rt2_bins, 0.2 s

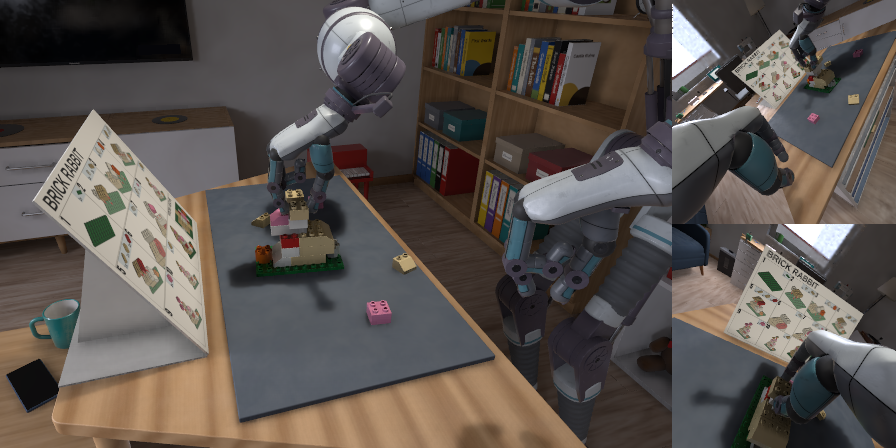R 694 -28 138, 4 0 -100, 98 -19 4, 12, tips 21 35 153, 23 81 155, 9 55 79. L 509 347 179, 0 0 -100, -85 53 0, 4, tips 22 -40 153, 24 -75 155, 9 -54 93. Camera 864 662 471, -29 -84 -47, -95 32 1

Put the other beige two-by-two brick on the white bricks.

0 128 128 128 128 128 128 255 128 128 128 128 128 128 128 129 127 128 128 128 128 128 128 248 128 128 128 128 128 128 128 128 128
